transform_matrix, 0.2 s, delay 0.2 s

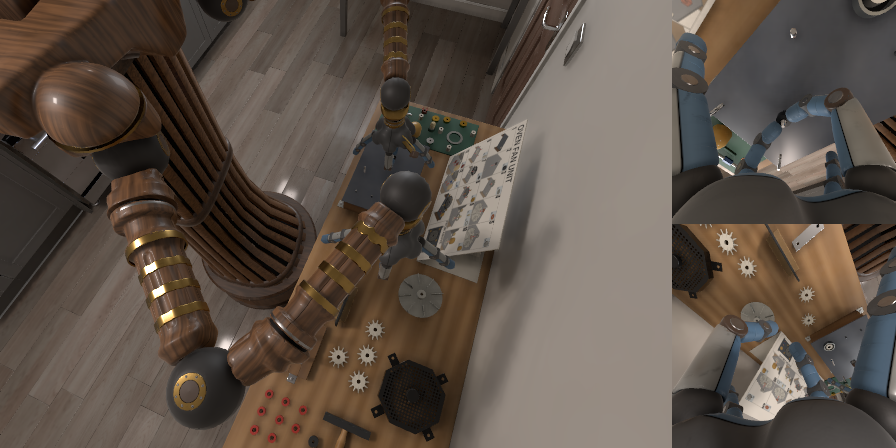R 600 -250 1157, 0 0 -100, 0 100 0, 31, tips 0 -25 179, 145 0 159, 0 25 179, -145 0 159. L 577 159 959, 11 0 -99, -7 -100 0, 16, tips 0 18 162, 127 0 172, 1 -18 161, -127 0 171. Base. Camera 558 -538 1938, -11 39 -91, 98 22 -2
right matrix: -1.000 0.000 0.003 0.600 0.000 1.000 0.003 -0.250 -0.003 0.003 -1.000 1.157; gripper: 0.031; thumb: 0.000 -0.025 0.179; index: 0.145 0.000 0.159; middle: 0.000 0.025 0.179; ring: -0.145 0.000 0.159
left matrix: 0.992 -0.071 0.107 0.577 -0.071 -0.997 -0.004 0.159 0.107 -0.004 -0.994 0.959; gripper: 0.016; thumb: 0.000 0.018 0.162; index: 0.127 0.000 0.172; middle: 0.001 -0.018 0.161; ring: -0.127 0.000 0.171
base: 0.000 0.000 0.000

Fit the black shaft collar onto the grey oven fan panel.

right matrix: -1.000 0.000 0.002 0.601 0.000 1.000 0.003 -0.250 -0.002 0.003 -1.000 1.157; index: 0.146 0.000 0.158; middle: 0.000 0.026 0.179; ring: -0.146 0.000 0.158
left matrix: 0.992 -0.071 0.107 0.577 -0.071 -0.997 -0.004 0.159 0.107 -0.003 -0.994 0.948; gripper: 0.013; thumb: 0.000 0.017 0.161; index: 0.126 0.000 0.171; middle: 0.000 -0.017 0.160
